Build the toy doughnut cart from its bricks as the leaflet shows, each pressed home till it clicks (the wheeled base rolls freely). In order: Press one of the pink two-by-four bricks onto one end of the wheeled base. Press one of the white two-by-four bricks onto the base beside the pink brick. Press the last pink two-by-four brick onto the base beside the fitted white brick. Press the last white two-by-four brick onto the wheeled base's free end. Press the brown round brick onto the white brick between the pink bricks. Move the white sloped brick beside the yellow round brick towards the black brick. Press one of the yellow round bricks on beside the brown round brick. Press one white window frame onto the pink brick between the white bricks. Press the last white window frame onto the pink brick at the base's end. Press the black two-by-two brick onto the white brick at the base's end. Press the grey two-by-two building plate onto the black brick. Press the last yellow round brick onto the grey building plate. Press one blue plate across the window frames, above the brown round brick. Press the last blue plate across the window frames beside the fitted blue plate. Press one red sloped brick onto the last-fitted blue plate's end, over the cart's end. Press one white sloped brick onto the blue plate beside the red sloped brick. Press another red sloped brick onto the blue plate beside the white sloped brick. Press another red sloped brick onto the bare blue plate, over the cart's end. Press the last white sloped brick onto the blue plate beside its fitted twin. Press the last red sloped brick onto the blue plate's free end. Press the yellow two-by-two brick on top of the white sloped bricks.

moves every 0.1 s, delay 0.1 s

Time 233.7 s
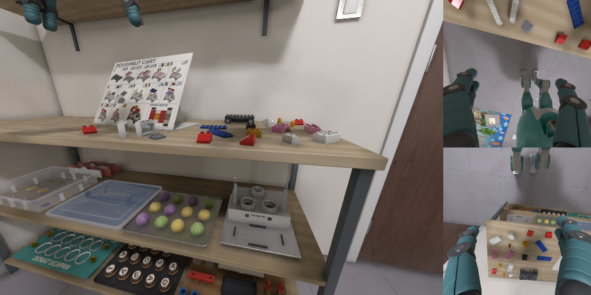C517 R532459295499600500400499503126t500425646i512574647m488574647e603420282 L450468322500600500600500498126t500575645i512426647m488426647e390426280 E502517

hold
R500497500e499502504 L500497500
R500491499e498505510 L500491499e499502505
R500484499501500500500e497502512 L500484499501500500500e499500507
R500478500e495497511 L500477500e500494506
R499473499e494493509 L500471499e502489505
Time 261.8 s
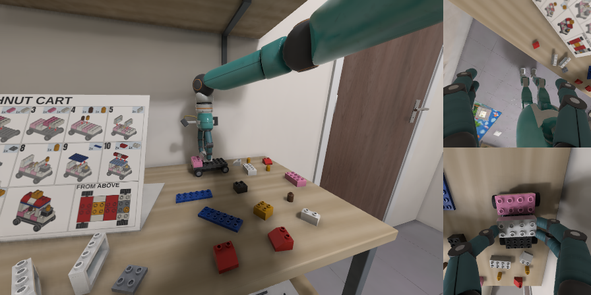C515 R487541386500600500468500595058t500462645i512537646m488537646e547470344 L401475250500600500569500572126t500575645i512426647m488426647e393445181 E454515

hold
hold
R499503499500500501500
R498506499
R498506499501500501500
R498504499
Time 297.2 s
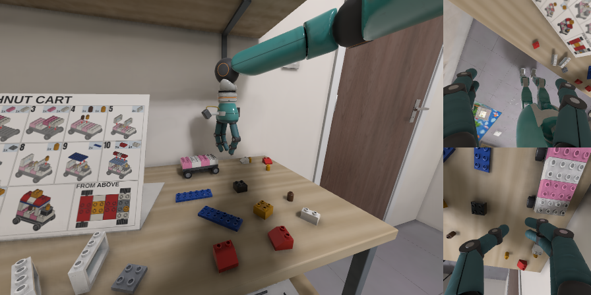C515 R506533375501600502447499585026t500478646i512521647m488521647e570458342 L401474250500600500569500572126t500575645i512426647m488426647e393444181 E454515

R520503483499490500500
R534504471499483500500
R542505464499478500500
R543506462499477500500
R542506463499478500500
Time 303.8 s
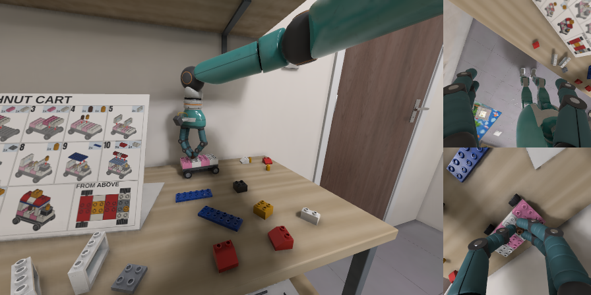C515 R477538379495600504408494540003t500490645i512507646m488513647e545466344 L401474250500600500569500572126t500575645i512426647m488426647e393444181 E454515

R500503500
hold
hold
hold
R500502500
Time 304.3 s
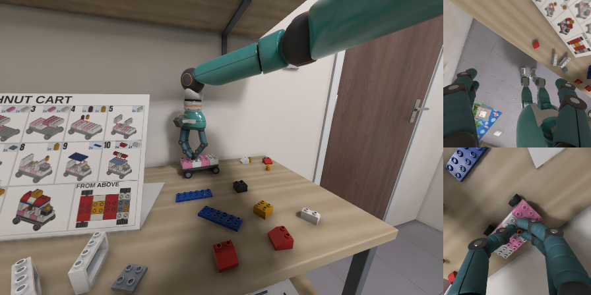C515 R477539379495600504408494540003t500490645i512507646m488513647e545467344 L401474250500600500569500572126t500575645i512426647m488426647e393444181 E454515

R500504500
R500505500
R500506500
hold
hold
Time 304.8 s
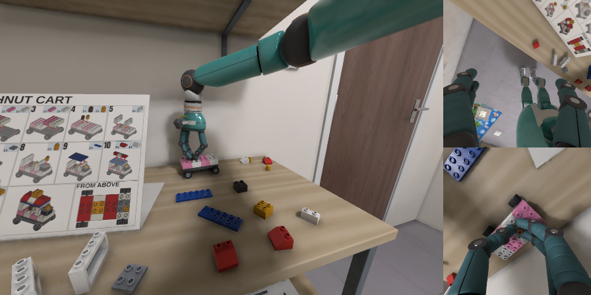C515 R476540379494600504408493540003t500490645i512507646m488513646e545467344 L401474250500600500569500572126t500575645i512426647m488426647e393444181 E454515

Ri500497499m500488495
hold
hold
R501502500
R501501500t500508497i500498500m500491497
Rt500503499i500499500m500497499
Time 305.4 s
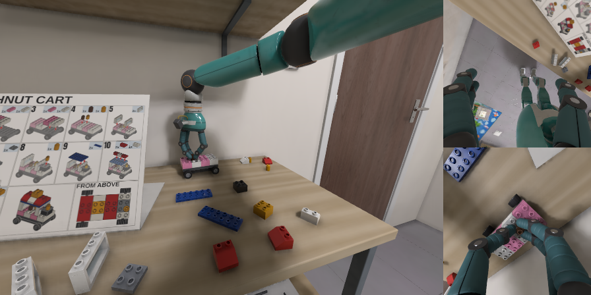C515 R477540379494600504408493540003t500490645i512507646m488513646e545467345 L401474250500600500569500572126t500575645i512426647m488426647e393444182 E454515

R500501500t500499500i500501500m500501500
R500501500t500498500i500502500m500502500
Rt500497500i500503500m500503500
Rt500496500i500505500m500504500
Rt500493500i500510500m500506500
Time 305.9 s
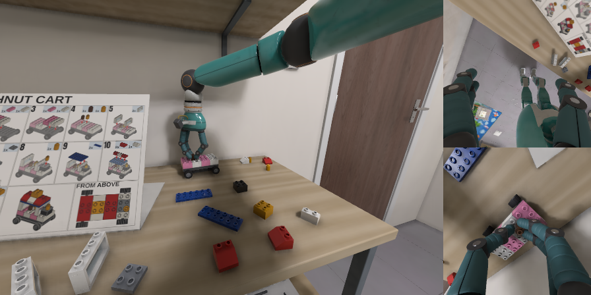C515 R477540379495600504408494540008t500488645i512509646m488516647e545467344 L401474250500600500569500572126t500575645i512426647m488426647e393444181 E454515

Ri500508500m500503500
Rt500496500m500499500
Rm500498500
R500498500
R500489500
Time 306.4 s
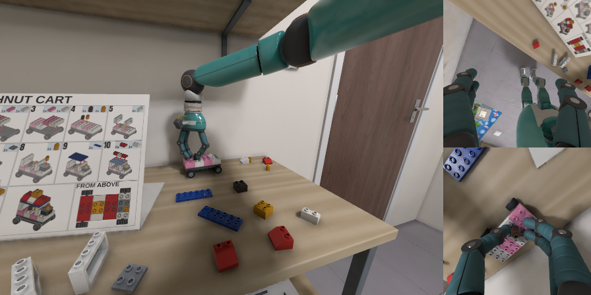C515 R477540379495600504408494540020t500481645i512518646m488519647e545467344 L401474250500600500569500572126t500575645i512426647m488426647e393444181 E454515

R503479502500501500500t500497500i500503500m500503500
R517479509500505500500
R533486517499510500500m500502500
R544496523498516500500
R549504525498522499500e527496498
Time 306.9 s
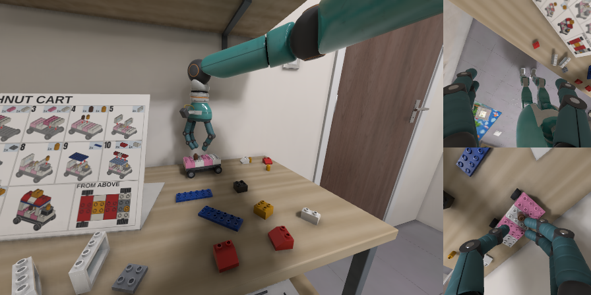C515 R484532383495600504412494546025t500478645i512520646m488521647e551463344 L401474250500600500569499572126t500575645i512426647m488426647e393444181 E454515

R550508525498526499500e524497498
R550508526499528499500e521499498
R550508526499528498500
R548507525498527498500
R546509524498524499500
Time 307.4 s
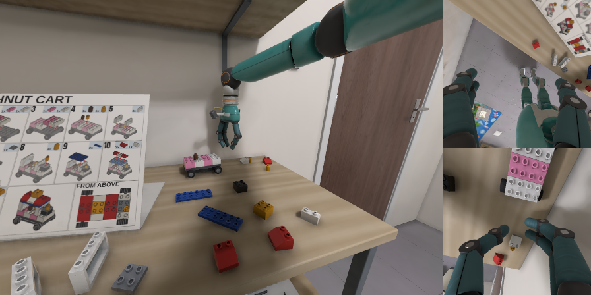C515 R511535397498600502443497582026t500478645i512521646m488521647e564463343 L401474250500600500569499572126t500575645i512426647m488426647e393444181 E454515

R542509522499519499500
R532511516500513498500
R519512509500508499500
R509508505
R503503502500501500500
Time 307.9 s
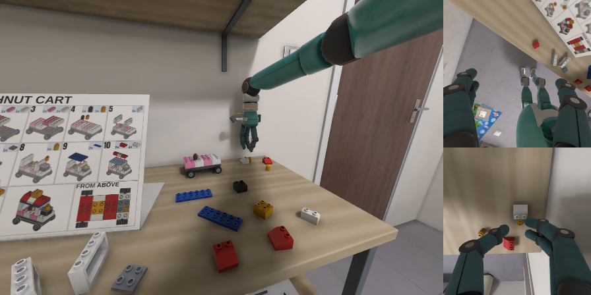C515 R530541406500600500472500596026t500478645i512521646m488521647e567467343 L401474250500600500569500572126t500575645i512426647m488426647e393444181 E454515

hold
hold
R500488500
R499475500
R500470500
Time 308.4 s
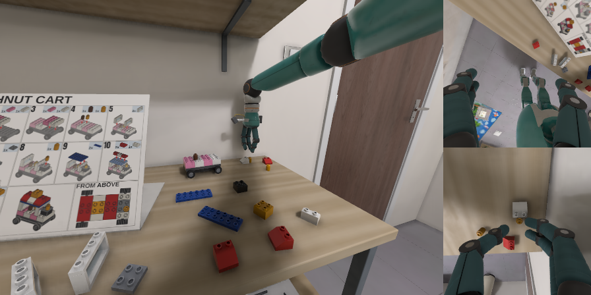C515 R531540407500600500473500596026t500478645i512521646m488521647e567467343 L401474250500600500569500572126t500575645i512426647m488426647e393444181 E454515

R499471500
R500472501e499486499
R500474501
R500483500
hold
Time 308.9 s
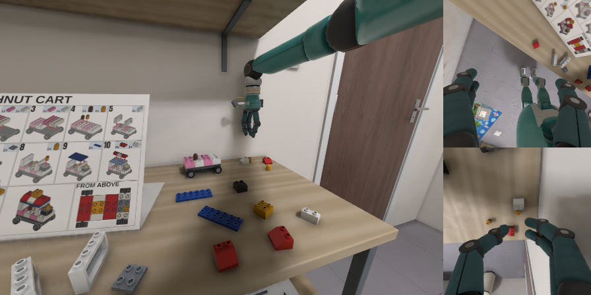C515 R531524407500600500473500596026t500478645i512521646m488521647e568460342 L401474250500600500569500572126t500575645i512426647m488426647e393444181 E454515

R500500500
hold
R500502500
R501510500
R501521500
R502531501
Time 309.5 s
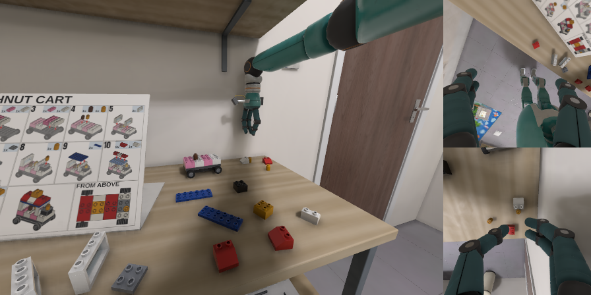C515 R532524407500600500473500596026t500478645i512521646m488521647e568460342 L401474250500600500569500572126t500575645i512426647m488426647e393444181 E454515

R503536502
R503532501
R502524500
R500512500
R500504500
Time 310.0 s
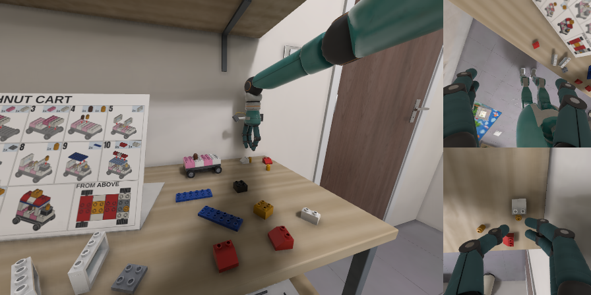C515 R533540407500600500473500596026t500478645i512521646m488521647e567467343 L401474250500600500569500572126t500575645i512426647m488426647e393444181 E454515

hold
hold
R500509500500494500500
R499518500500489500500
R499522500500491500500
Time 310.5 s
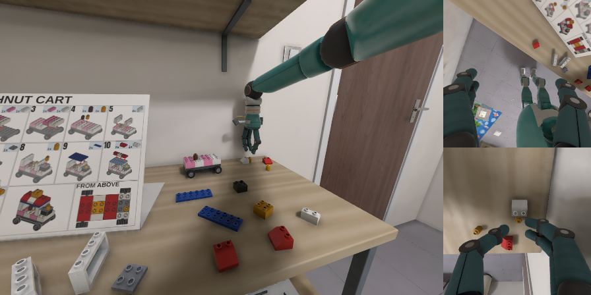C515 R533544408500600500467500595026t500478645i512521646m488521647e567468343 L401474250500600500569500572126t500575645i512426647m488426647e393444181 E454515

R499520500500495500500
R500514500
R500512498
R500512498t500505500i500499502m500495500
Ri500500503
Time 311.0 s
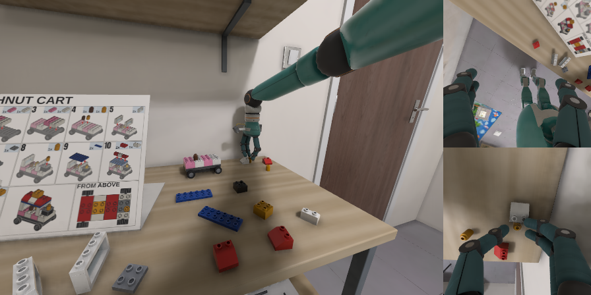C515 R532550409499600501462498592025t500478645i512519644m488521647e565472344 L401474250500600500569499572126t500575645i512426647m488426647e393444182 E454515

Rt500505500i500505503m500494500
R501509496t500505500i500506503m500494500
Rt500505500m500494500
Rt500505500i500506503m500494500
Rt500505500m500494499
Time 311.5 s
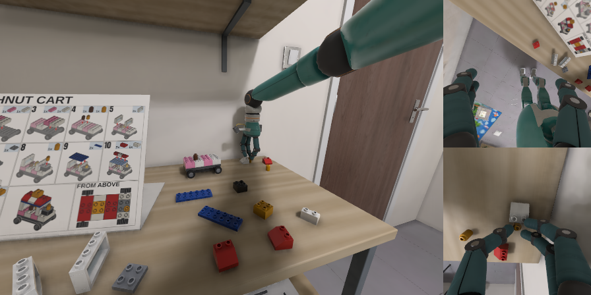C515 R532550408498600502462498592012t500486645i512519643m488512647e566472344 L401474250500600500569499572126t500575645i512426647m488426647e393444182 E454515

Rt500505500i500506504m500494500
Rt500505500m500494500
Rt500502499i500504503m500499499
Rt500504498i500502503m500497498
hold
Rt500503498m500498499
hold
